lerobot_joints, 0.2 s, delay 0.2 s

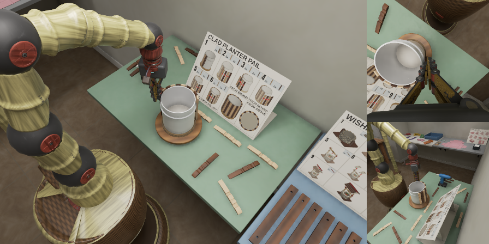R joints -8 -5 9 122 0 54 -27, 425 56 205, -1 -1 -100, -57 82 0, 0. Torso joints 123. Base. Camera 23 -472 1001, 40 38 -83, 69 -72 0
{"j1.pos": -8.1, "j2.pos": -4.7, "j3.pos": 9.3, "j4.pos": 122.1, "j5.pos": -0.3, "j6.pos": 53.6, "j7.pos": -26.6, "grip.pos": 0, "t1.pos": 123.1, "forward.pos": 0.0, "left.pos": 0.0, "turn_left.pos": 0.0}

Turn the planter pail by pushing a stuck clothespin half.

{"j1.pos": -8.4, "j2.pos": -4.0, "j3.pos": 9.2, "j4.pos": 121.0, "j5.pos": -0.2, "j6.pos": 53.9, "j7.pos": -20.0, "grip.pos": 0, "t1.pos": 123.1, "forward.pos": 0.0, "left.pos": 0.0, "turn_left.pos": 0.0}
